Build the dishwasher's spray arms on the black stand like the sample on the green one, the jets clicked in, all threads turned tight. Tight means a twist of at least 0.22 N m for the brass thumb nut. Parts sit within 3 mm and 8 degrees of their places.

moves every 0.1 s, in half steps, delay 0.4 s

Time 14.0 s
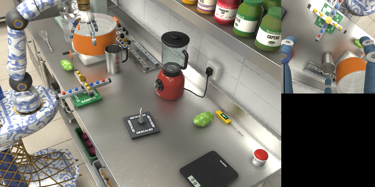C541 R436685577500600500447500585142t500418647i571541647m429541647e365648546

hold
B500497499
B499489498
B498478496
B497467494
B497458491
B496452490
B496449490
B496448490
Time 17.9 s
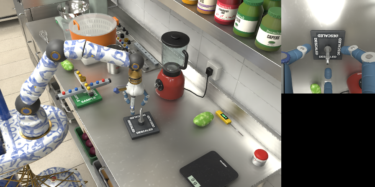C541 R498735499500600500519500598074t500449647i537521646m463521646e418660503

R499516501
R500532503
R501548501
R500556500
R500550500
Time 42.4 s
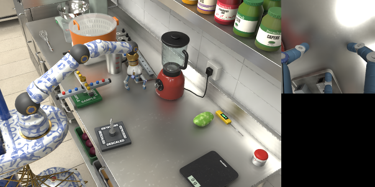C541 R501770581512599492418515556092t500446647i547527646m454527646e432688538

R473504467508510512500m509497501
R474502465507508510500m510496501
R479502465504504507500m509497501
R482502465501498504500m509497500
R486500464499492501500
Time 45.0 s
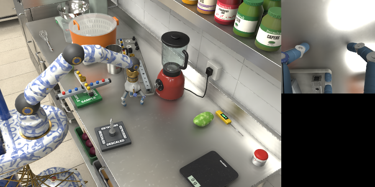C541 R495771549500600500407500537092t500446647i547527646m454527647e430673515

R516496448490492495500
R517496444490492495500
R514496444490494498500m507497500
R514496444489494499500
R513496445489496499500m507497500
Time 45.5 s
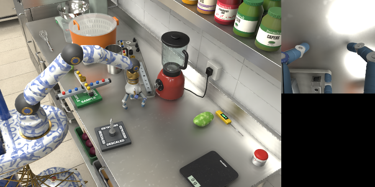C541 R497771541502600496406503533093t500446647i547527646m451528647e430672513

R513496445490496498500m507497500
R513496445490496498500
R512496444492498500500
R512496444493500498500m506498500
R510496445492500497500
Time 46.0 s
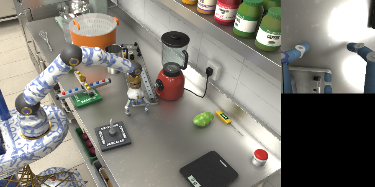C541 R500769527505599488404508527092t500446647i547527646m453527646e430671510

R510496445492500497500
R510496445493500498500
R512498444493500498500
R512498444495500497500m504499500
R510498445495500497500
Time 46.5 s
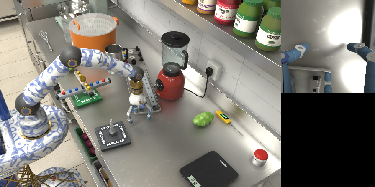C541 R503769512506598481404511525091t500446647i547527646m454526647e430670506

R509498444495500497500
R510498443496500498500
R510498443
R510500443m503498500
R510500443499502499500
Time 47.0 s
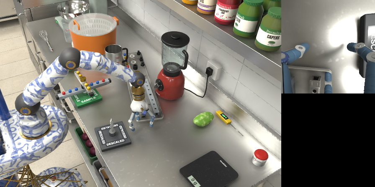C541 R505768498508597476404514525092t500446647i547527646m454527647e430670502

R510500443500504497500
R509502441503506497500
R508502440506508497500
R506502441506510497500
R506504441504510496500m504499500e503506476
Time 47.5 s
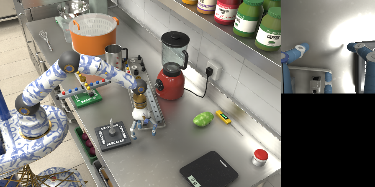C541 R508768484509596475404515525092t500446647i547527646m454527647e431671497

R506504441506510495500e503506476
R505504439507510496500
R506504441506510497500m504498500
R506504441506512497500
R506504441506512497500
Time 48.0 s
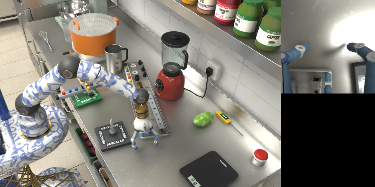C541 R509768469509597478407516533092t500446647i547527646m453527646e431672489

R508504440506512497500
R506504441507512499500
R506504444507512499500m504497501
R506504449506512497500
R504504456504512499500
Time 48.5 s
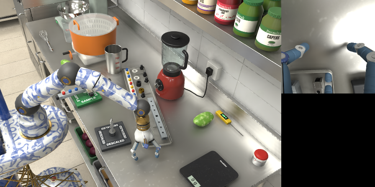C541 R510769454510598484411516543093t500446647i547527646m453528646e432675481

R503504468504508499500m504496500
R504504475503506500500
R502504487
R500502494
hold
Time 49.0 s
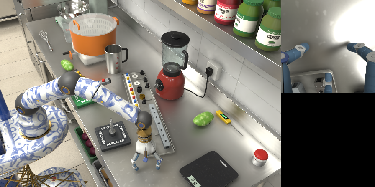C541 R512770440509599489416514553093t500446647i547527646m453528647e434680472

hold
R501496501
R503486503
R503468503
R501452504
R498448515500504500500m499501500
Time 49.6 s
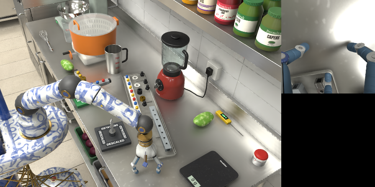C541 R512770437509599491418513555092t500446647i547527646m453527646e435682470

R494452529501510499500m497502500
R490464560503518500500
R484476590506526500500m498502500
R479486615506534500500
R476492626506538500500
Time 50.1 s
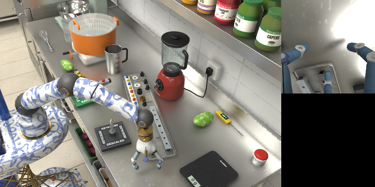C541 R512761438509599490418513556089t500446647i547527646m457524647e433679472

R477494630506540500500
R476496632507540502500
R474496630507540502500
R474496630507540502500
R477496630507540502500
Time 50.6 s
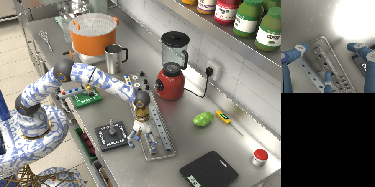C541 R508756462508599492435512575092t500446647i547527646m454527647e428670484

R477494630507540502500
R474496630504540502500
R474496630504540502500
R476496632505540503500
R476496629505538503500
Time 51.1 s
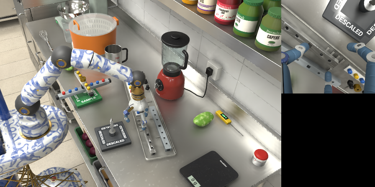C541 R502755497505600495466507594092t500446647i547527646m454527647e424665499

R476500620504536502500
R480502609504534502500
R482506594504530502500
R486510577504524502500
R490510557503516500500
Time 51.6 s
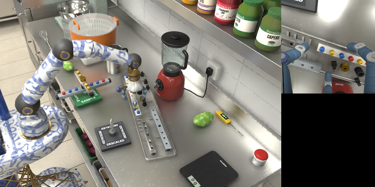C541 R497754531502600497501503600092t500446647i547527646m454527647e422665512

R492508539503512500500
R496502520
hold
hold
hold
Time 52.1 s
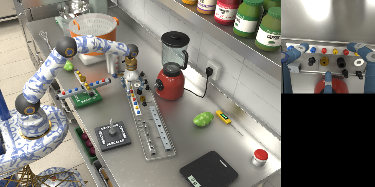C541 R493755554500600499525501597092t500446647i547527646m454527647e423668523

R486518502
R473538506e489496512
R478552506
R491554502
R500548500
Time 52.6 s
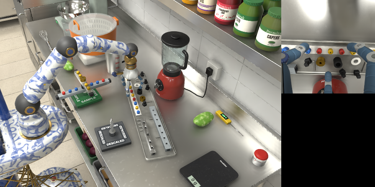C541 R492756556500600500528500596092t500446647i547527646m454527647e423669524

R500534500
R500520500
R499512499
R492506494
R484502491
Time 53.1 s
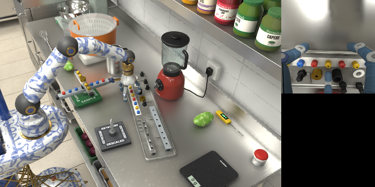C541 R489768557500600500528500596092t500446647i547527646m454527647e423670526

R481498488
R479498489
R478500487m503497500
R477500486m504495500
R477498486m506494500
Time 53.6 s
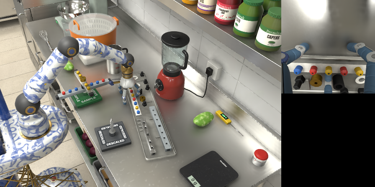C541 R487771556500600500528500596093t500446647i547527646m453528647e423670526

R478498487m507494500
R478498487m507493500
R481500488m508493500
R486498491m507493500
Rm507493500
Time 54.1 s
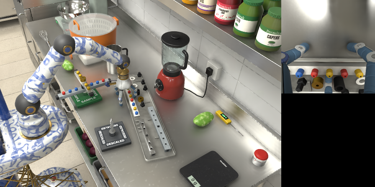C541 R482771554501600500528499596096t500446647i547527646m449531646e419666524

R500492500m507493500
R504482502
R504466502m505496500
R501454501m501500500
R500448500m497504500
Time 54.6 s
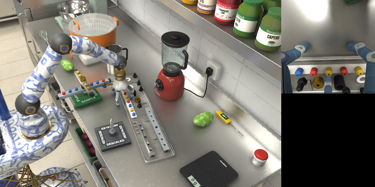C541 R478771552500600500528500596092t500446647i547527646m453527646e417664523

R500452500m495505500
R500472500
R500490500
hold
hold
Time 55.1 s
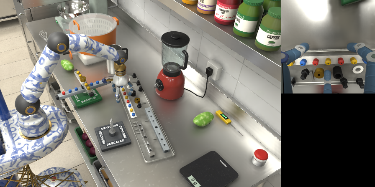C541 R479762552500600500528500596088t500446647i547527646m457523646e414662521

Rt500499501i501501501m498501501
Rt500492502i507504502m493504502
Rt500486502i515509502m484509502
Rt500476500i520512500m480512500
Rt500483499i517510499m483510498
Rt500487498m490506498
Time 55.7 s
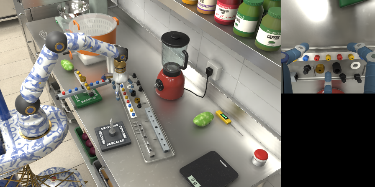C541 R479759552500600500528500596094t500445647i548527646m452527647e413661520

hold
hold
hold
R513492521503512497500t500509500i495497500m505497500
R527486545506528492500t500512500i490494500m510494500
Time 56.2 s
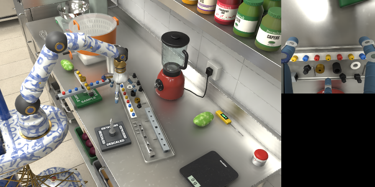C541 R479759552500600500528500596142t500420647i571541647m430540647e413661520

R542480577512546487500t500511500m510494500
R552478601518560484500t500508499i491495499m509495499
R560484612522566483500t500506499i491495499m509495499
R560496612524566484500t500505500i491495500m510494500
R549512591521552487500t500505500i490494500m511494500
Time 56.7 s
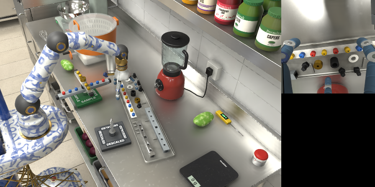C541 R483757558504600503540496591130t500428647i564537647m436537647e414662522

R533526561516536491500t500507500i489494500m511494500
R518534532510520493500t500508500i490494500m511494500
R507532510t500508500i490494500m510494500
R501520501t500508500i496497500m504497500
Rt500508500i496498500m504498500
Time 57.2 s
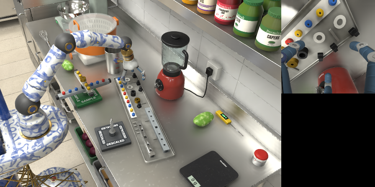C541 R498756584520597513579476557103t500437647i550529647m451529647e418671535

Rt500508500i497498500
Rt500504500i499499500m501499500
Rt500509499i485492497m514492497
Rt500502500i499500500m501500500
Rt500508499i491495499m508495499
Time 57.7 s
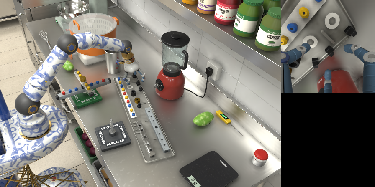C541 R499761586523596515581473552079t500449647i540523647m461523646e419674538

Rt500500501i506503501m494504501
hold
Rm494503501
hold
Rt500500499i501501500
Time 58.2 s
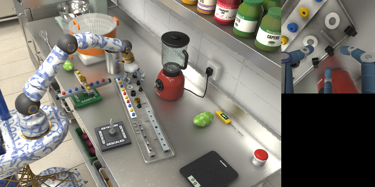C541 R499761586523596515581473552062t500458646i533519646m467519646e419674538

R500502500
R499512501
R499524501
R499528501
R500524500
R499516499
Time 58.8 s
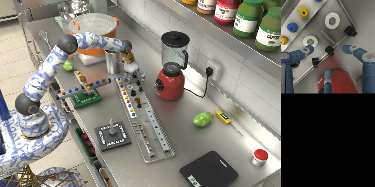C541 R499761586523596515581473552071t500456646i538522646m462522647e419674538

R499510499
R500506500
hold
R504500496
R505500490
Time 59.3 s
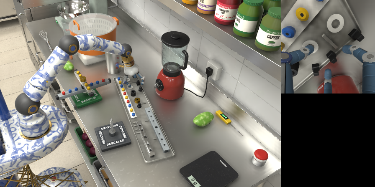C541 R499767586523596515581473552071t500456646i538522646m462522647e420676539

R508500488
R508500491
R505500493
R502498496
R500490500
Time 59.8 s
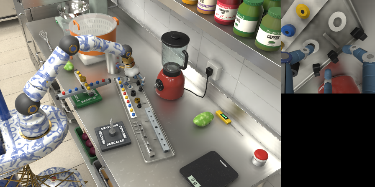C541 R500768585523596515581473552071t500456646i538522646m462522647e421676539

R497482503
R497472503
R499468501
R500478500
hold
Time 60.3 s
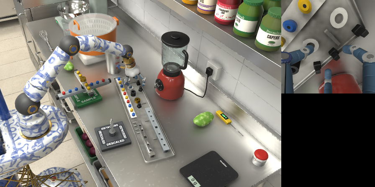C541 R501767584523596515581473552071t500456646i538522646m462522647e421676538

hold
hold
R499480499499494501500t500505494i495497493m505497493
R496462496496486501500t500509490i491494487m510495487
R489464491488468505500t500512487i490494487m510495487
R481480488480448510500t500510495i496498499m504498499
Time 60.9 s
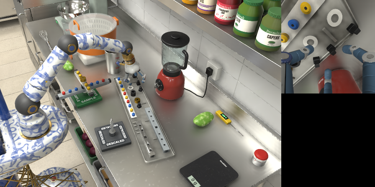C541 R500762584523596515581473552071t500456646i538522646m462522647e420674537

R480496486477438513500t500512496i487493496m513492496
R478508485478436514500t500496503i499500498m501499498
R478518485482436516500t500495499
R481530485485440516500t500497498i502501497m498501497
R486548491489458512500t500501497i503501500m497502500
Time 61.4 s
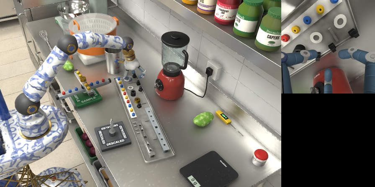C541 R498756583517598511568480570048t500468634i528516635m472516635e421674535

R493560495494478505500m498501500
R496554498t500500499
R499538499i501501500
R499520499
hold
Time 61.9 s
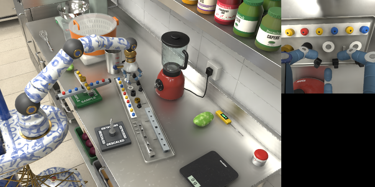C541 R492762579501600501525499597043t500469634i525514632m475514632e427679535

hold
hold
hold
R500500500
R499504501
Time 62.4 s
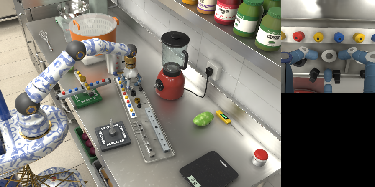C541 R492771579500600500522500598046t500469633i527516633m473516633e428682536

R497508503
R497510503
R499510501
R500510500
R500510500
R500508500
R500506500
